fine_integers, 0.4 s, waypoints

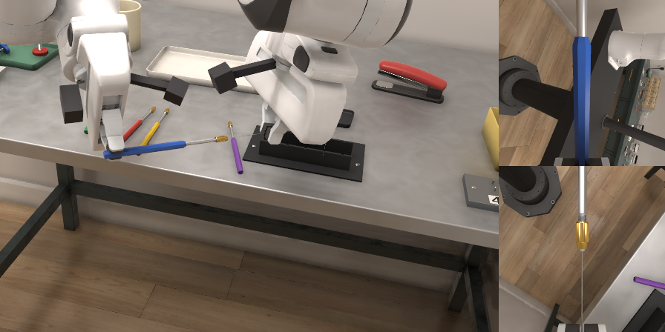R 597 -108 131, -14 17 -97, 77 63 0, 3. L 472 58 135, -63 -51 -58, -45 -36 82, 8. Camera -57 -245 516, 81 20 -56, 29 -95 8
59672,-10784,13144,-12553,-26528,-1452,332,47200,5763,13461,20133,-9591,-4976,788

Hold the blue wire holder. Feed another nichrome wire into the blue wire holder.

59585,-10717,13144,-12537,-26526,-1450,1616,47125,5695,13461,20117,-9631,-5004,0
